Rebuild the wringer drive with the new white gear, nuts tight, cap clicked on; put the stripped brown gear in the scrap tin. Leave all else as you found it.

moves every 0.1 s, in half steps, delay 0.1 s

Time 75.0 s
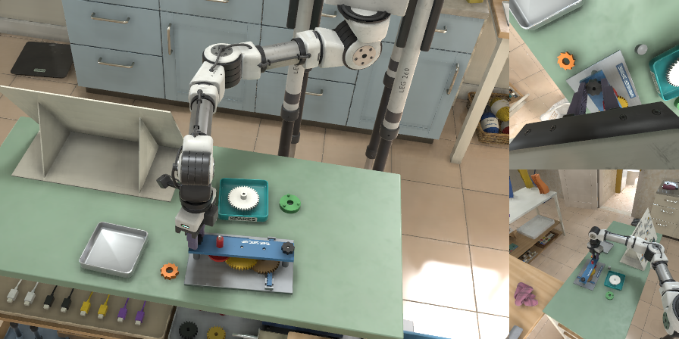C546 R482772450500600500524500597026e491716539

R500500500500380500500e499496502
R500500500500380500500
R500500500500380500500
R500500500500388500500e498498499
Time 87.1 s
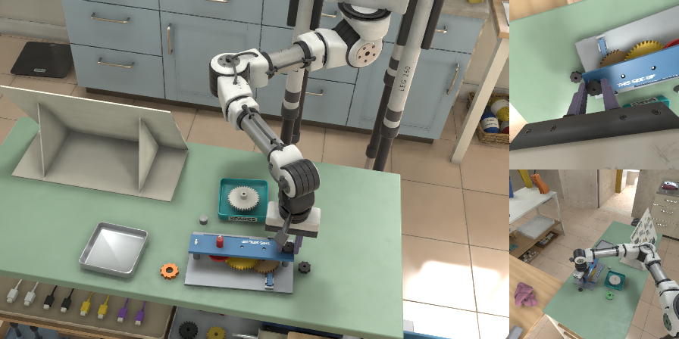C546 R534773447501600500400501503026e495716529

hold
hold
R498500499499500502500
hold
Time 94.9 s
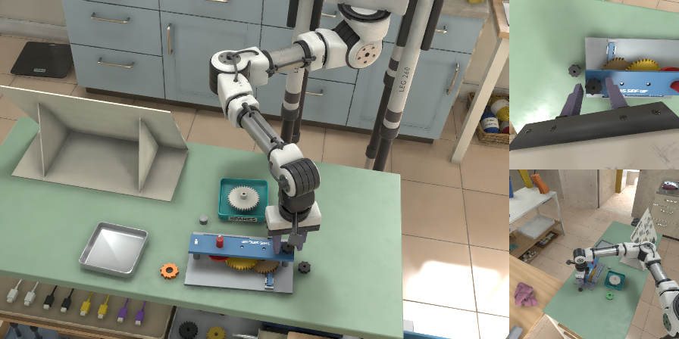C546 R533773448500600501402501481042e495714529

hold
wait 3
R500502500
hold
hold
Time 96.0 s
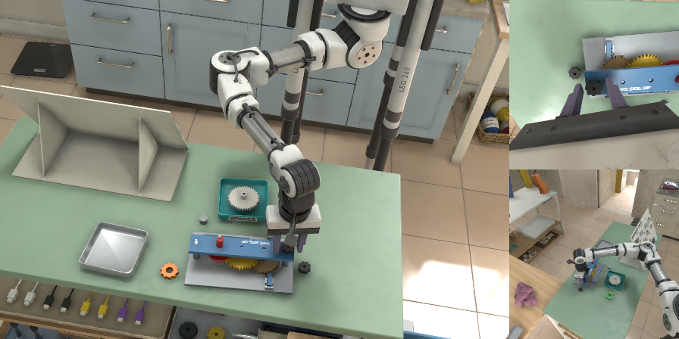C546 R533773447500600501400500500042e495714529

R500500500498622499500e500500500
R500500500498622499500
R500500500500622500500e501496498
R502500501500622500500
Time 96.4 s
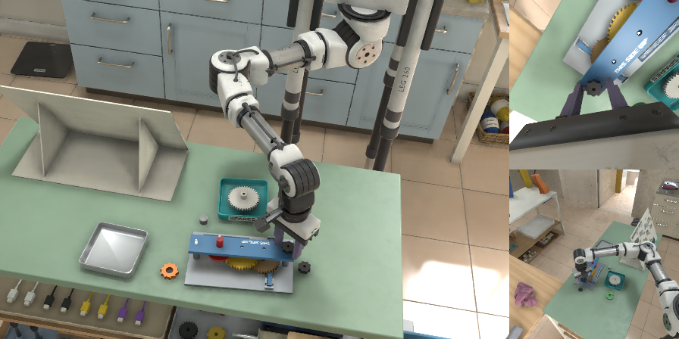C546 R533773447500600500434500575042e495714529

R500500500500624500500e501494498
R500500500500624500500
R500498500499622502500
R500500500499622502500e501496498
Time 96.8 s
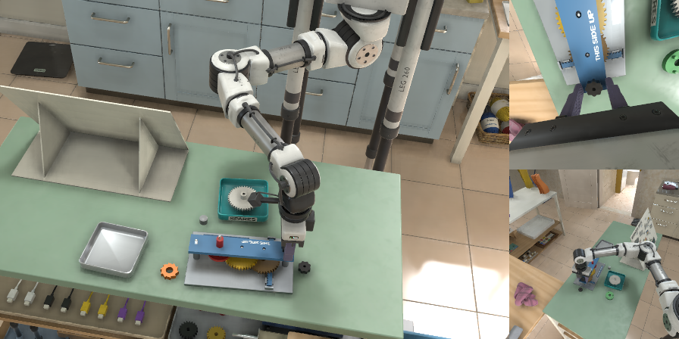C546 R534773448500600501513499599042e495713529

R500500500500622500500
R500500500498622499500e500496500
R500500500498622499500
R498500499500622500500e501496498
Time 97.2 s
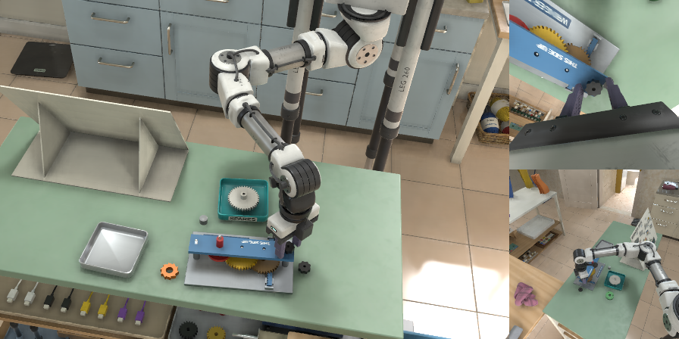C546 R534773447500600500582500557042e495713529

R500500500500622500500
R500500500500622500500e501494498
R502500501498622499500
R500500500500624500500e500498500
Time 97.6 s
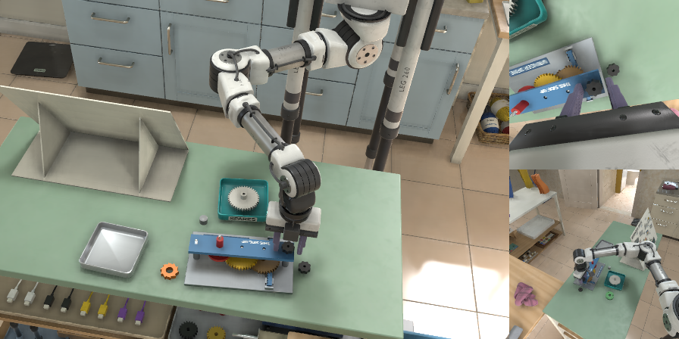C546 R534773447500600501597500476042e495713529

R500500500500624500500
R500500500500622500500e501496498
R500500500497622501500
R500500500499622502500e500494500
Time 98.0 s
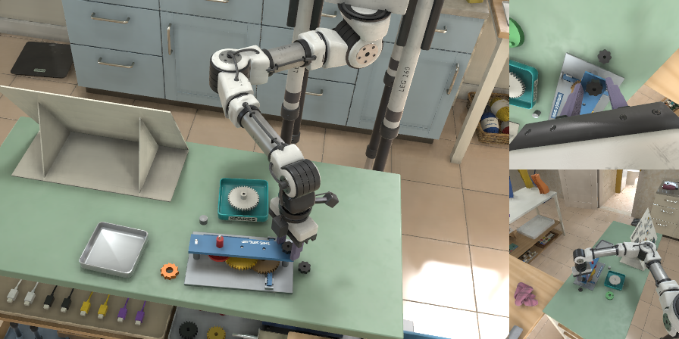C546 R534773447500600501546500411042e495713529

R500500500500622500500e501496498
R500500500500622500500
R500502500498614499460e500498500
R500498500498576499460
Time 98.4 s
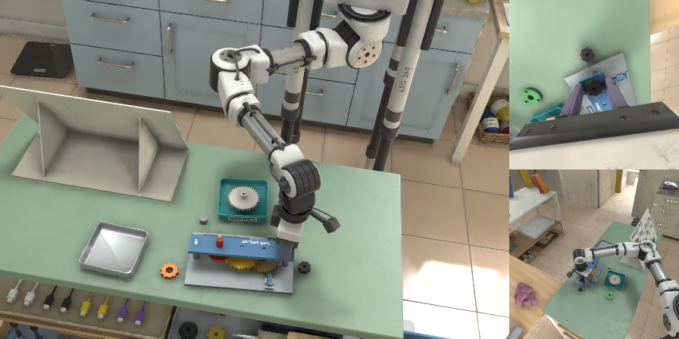C546 R534773447500600501465501406042e496712529

R499500502500532500460
hold
hold
R500500500500500500469
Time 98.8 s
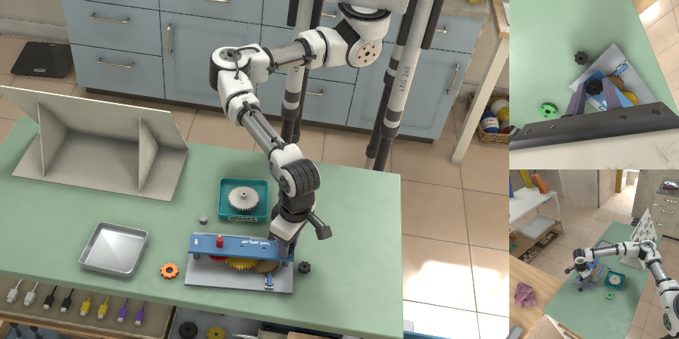C546 R533773448500600501444501417027e495712529

hold
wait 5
R500500500500452500500
R500500500500406500500e501500498
R500500500500380500500
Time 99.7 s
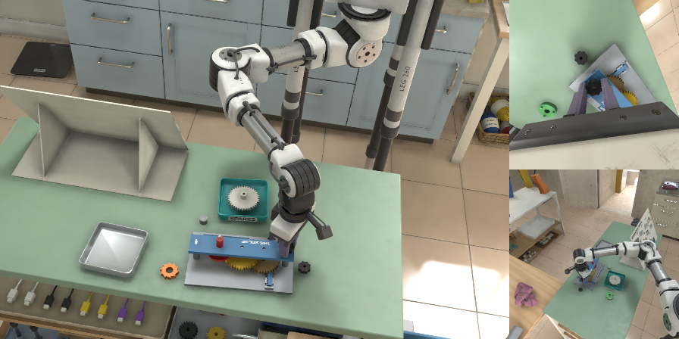C546 R533773448500600501452501412026e495712529

R500500500500378500500e500502500
R502500501500378500500
R502500501502378501500e500502500
R502500501502378501500e501500498
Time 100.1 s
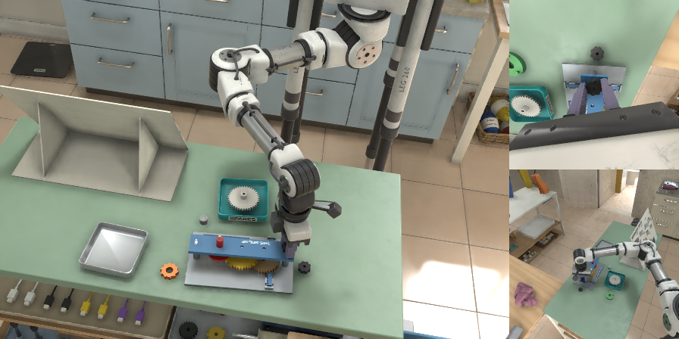C546 R533773447500600500533500406026e495712529

R501500503502376501500
R501500503502376501500e501496498
R501500503502378501500
R501500503502378501500
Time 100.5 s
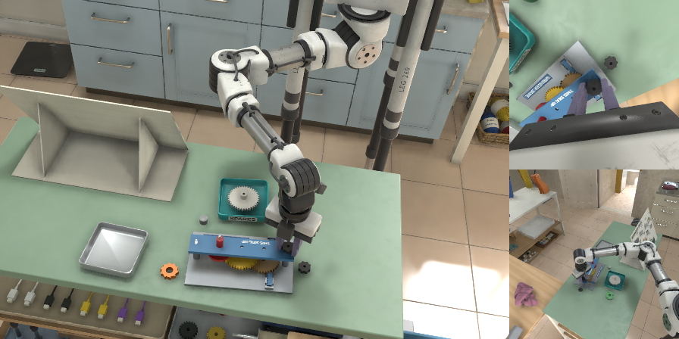C546 R534773447501600500593499462026e495713529

R499500502502378501500e500502500
R499500502502376501500
R499500502502378501500e501496498
R499500502501378503500
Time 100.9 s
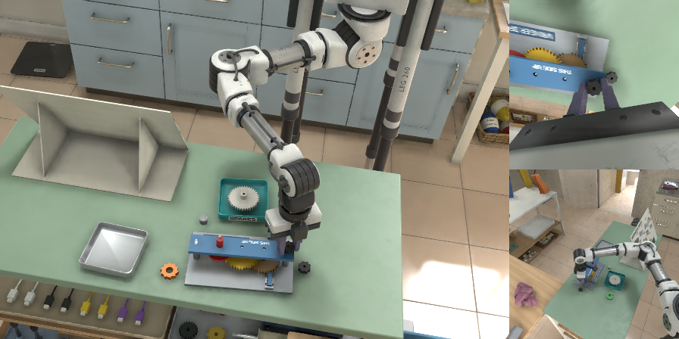C546 R534773447501600500590499544026e495713529

R499500502501378503500e501496498
R499500502501378503500
R497500501501378503500e501496498
R497500501501376503500
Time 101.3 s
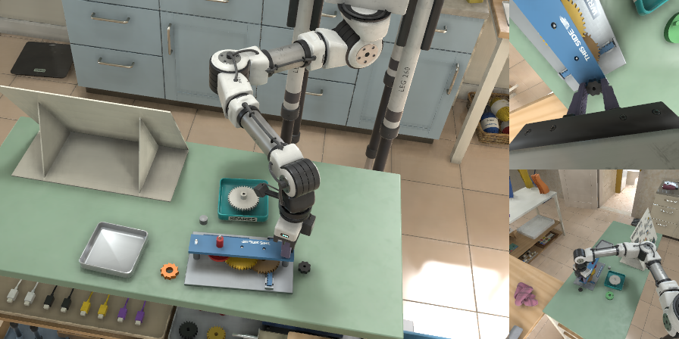C546 R534773447501600500527500596026e495714529

R497500501501376503500e501496498
R497500501501378503500
R497500501501378503500e501496498
R498500499502378501500
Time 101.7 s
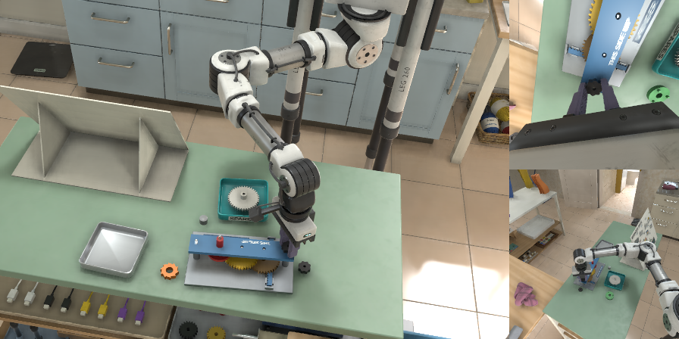C546 R534773448501600500445500584026e495714529

R498500499502378501500e501498498
R498500499499378502500
R498500499499384502516e501496498
R498500499500424500500
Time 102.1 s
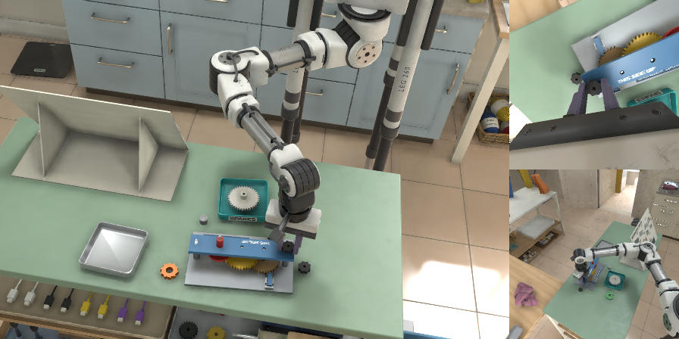C546 R534773448501600500401501515026e495714529

R498500499500468500500
hold
hold
hold
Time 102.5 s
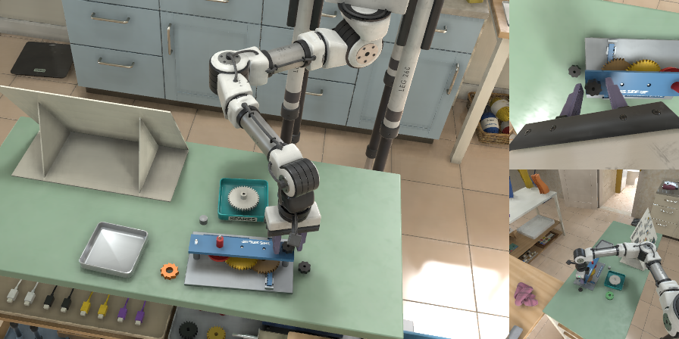C546 R533773447501600500402501481042e495714529

hold
hold
R502500501500546500500
R502500501500594500500
R500500500500620500500
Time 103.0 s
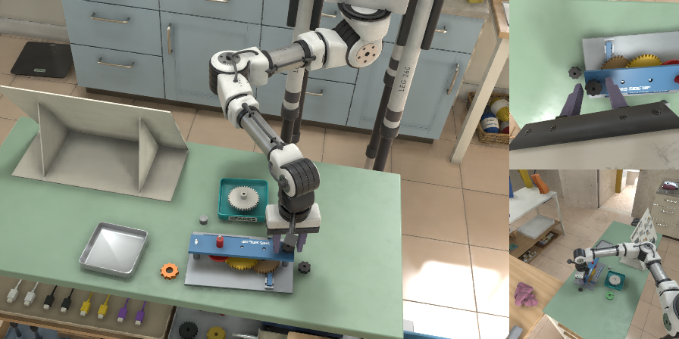C546 R534773448501600500400501500042e495714529

R500500500500622500500
R500500500499622502500
R500500500499624502500
R500500500500624500500
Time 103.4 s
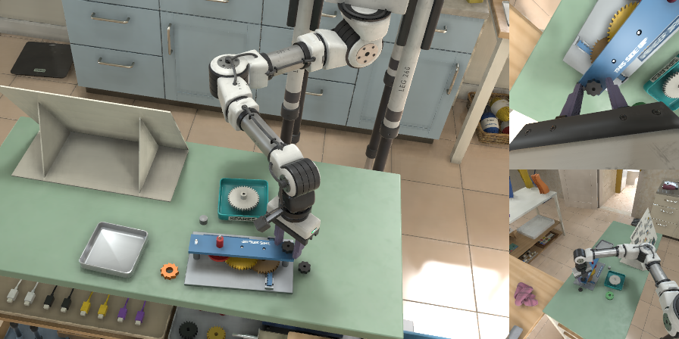C546 R533773448500600500434500575042e495717529

R500500500500622500500
R500500500500622500500
R500500500500622500500
R500500500500622500500
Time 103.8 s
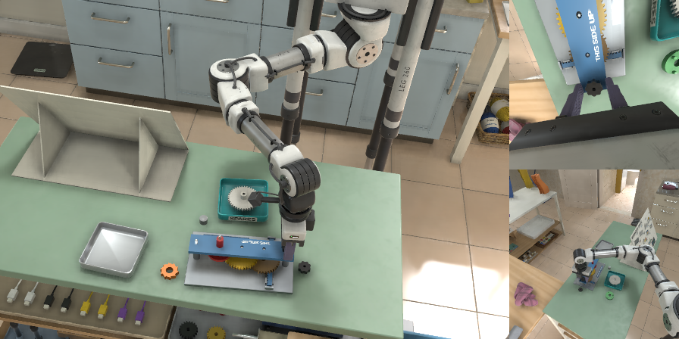C546 R533773448500600500512500599042e496720529

R501500498500622500500
R500500500500622500500
R500500500499622502500
R500500500499622502500
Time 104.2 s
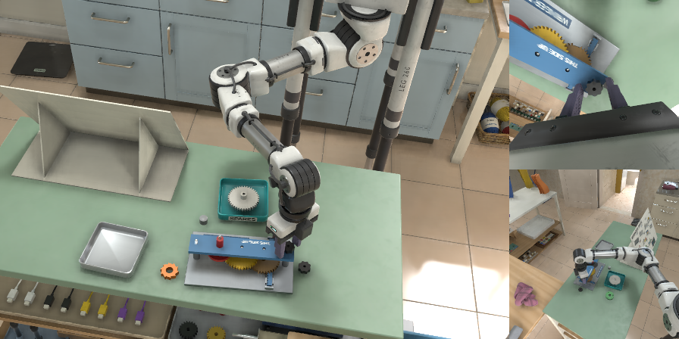C546 R533773447500600501582499557042e496723529

R500500500500622500500
R500502500498624499500
R500500500498624499500
R500500500500622500500
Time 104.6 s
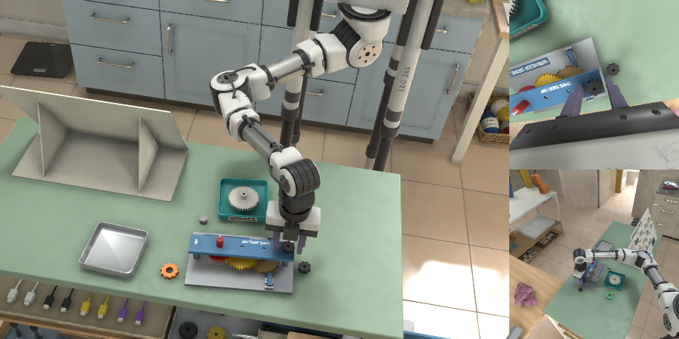C546 R534773447500600500597500476042e497728528

R500500500500622500500
R500502500499622502500e482380508
R500500500499622502500
R494496503499630502500
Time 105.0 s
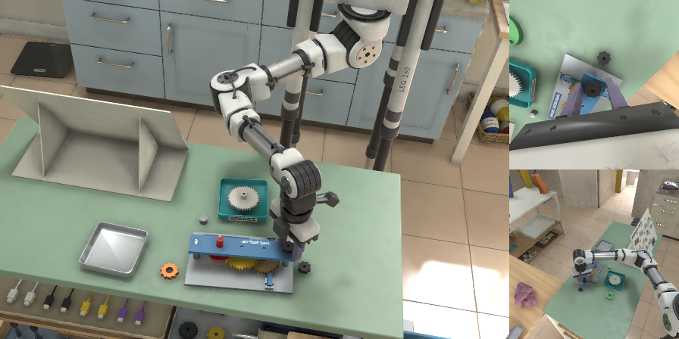C546 R534773447500600500551500414042e497727528

R499498502499630497500
R501502498498622499500
R498500499498614499460
R502500501500576500460
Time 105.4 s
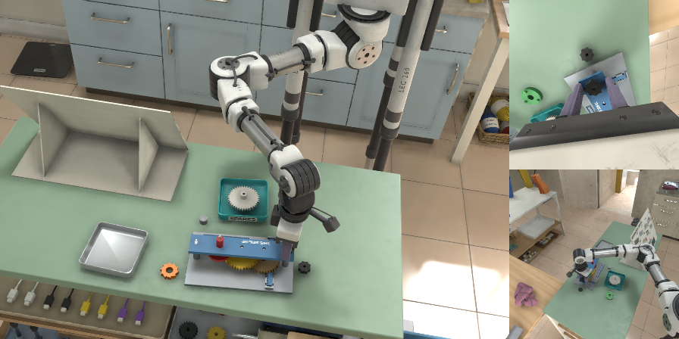C546 R534773447500600501465501406042e495718529

R500500500500532500460
hold
hold
R499500502500500500469
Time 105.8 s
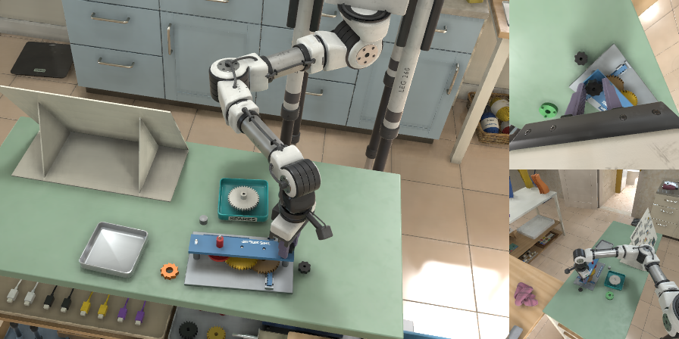C546 R534773447500600501444501417027e496719529

hold
hold
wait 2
R500498500500454500500
R500498500500406500500
